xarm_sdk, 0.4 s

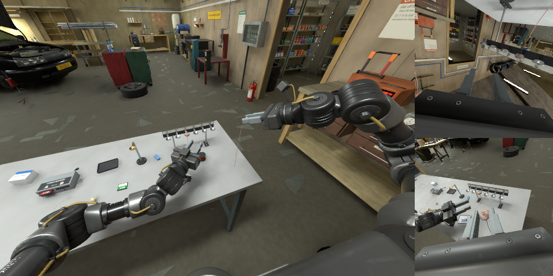R 520 -282 341, 69 56 -47, 63 -78 0, 21. L 595 -92 192, 80 -60 0, 60 80 0, 36. Base. Camera 132 -22 624, 74 -20 -65, -26 -97 0
right.set_servo_cartesian([520.3, -282.5, 341.3, 179.9, -62.1, 39.1])
right.set_gripper_position(162)
left.set_servo_cartesian([595.4, -92.2, 191.6, -9.3, 89.8, -46.4])
left.set_gripper_position(278)
base.move(0.0, 0.0, 0.0)

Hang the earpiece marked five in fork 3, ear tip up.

right.set_servo_cartesian([529.5, -275.6, 337.8, 180.4, -60.7, 36.7])
right.set_gripper_position(142)
left.set_servo_cartesian([595.4, -92.6, 191.8, -4.0, 89.7, -41.2])
